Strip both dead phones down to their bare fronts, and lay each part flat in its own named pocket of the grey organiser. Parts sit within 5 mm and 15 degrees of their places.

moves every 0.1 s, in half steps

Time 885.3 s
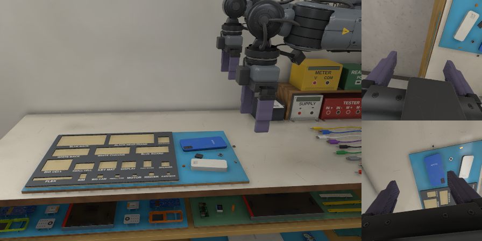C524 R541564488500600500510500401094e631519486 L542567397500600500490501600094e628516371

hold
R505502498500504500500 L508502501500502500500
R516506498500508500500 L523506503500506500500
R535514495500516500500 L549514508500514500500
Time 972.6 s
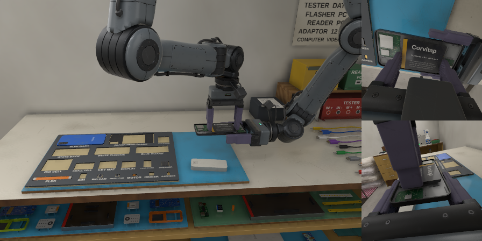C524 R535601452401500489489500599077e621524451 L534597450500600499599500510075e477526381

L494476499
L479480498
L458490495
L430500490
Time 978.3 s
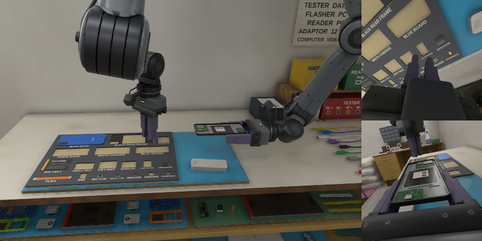C524 R535601452401500489489500599077e621524451 L477601441497600499577501436015e476519359

L604474516498532499500
L604474516500534500500
L605478514499534502500
L607484515497534501500
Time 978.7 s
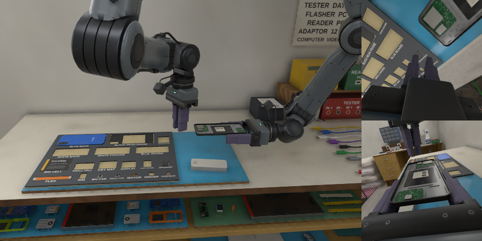C524 R534601452401500489489500599077e621524451 L503595444496600498556501417015e472521365

L609490516498534499500
L609494516499534497500
L607496513498536499500
L607496515500536500500
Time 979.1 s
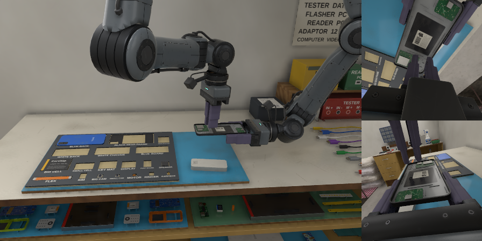C524 R535601452401500489489500599077e621524451 L527593448495600498532500405015e475525379

L605496514500532500500
L595498512498530499500
L572498509498524499500
L545498506500514500500
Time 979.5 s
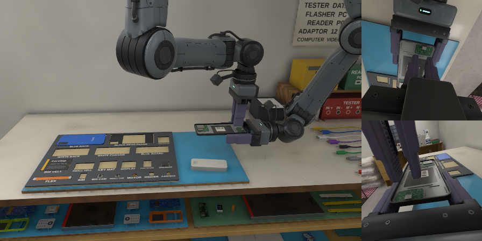C524 R535601453401500489489500599077e621524451 L545593450494600499512500401015e484528392

L521500502500506500500
hold
hold
hold
L498510499
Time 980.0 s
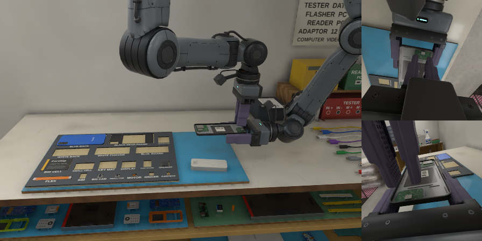C524 R535601452401500489489500599077e621524451 L546593450494600499510500401015e485528393

L498520499
L498520499
L499516497
L498510499
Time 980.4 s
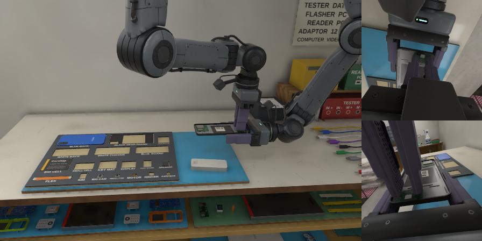C524 R535601452401500489489500599077e621524451 L546597450494600499511500401015e483528396

L500506500
L500504500
hold
hold
L500500500500500500497
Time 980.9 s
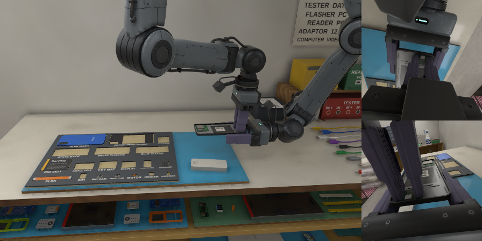C524 R535601452401500489489500599077e621524451 L546598450494600499510500401015e483528396

hold
hold
hold
hold
L500500500500500500497
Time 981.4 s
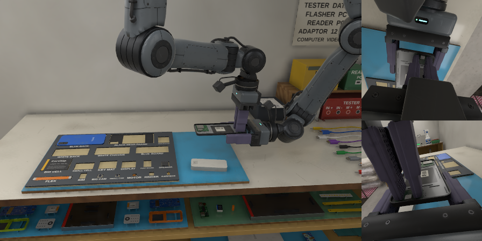C524 R535601452401500489489500599077e621524451 L546598450494600499510500401009e483528396

hold
L500500500500500500497
hold
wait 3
L500494500
